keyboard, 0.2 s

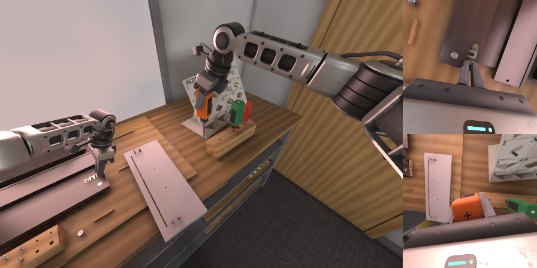R 4 266 462, -29 93 21, 57 0 82, 42. L -379 484 338, -30 91 -29, -71 -1 70, 6. Base. Camera 540, 0 66 75, 100 0 0

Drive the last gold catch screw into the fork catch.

R> x10 L> d1 s1 e6 x6
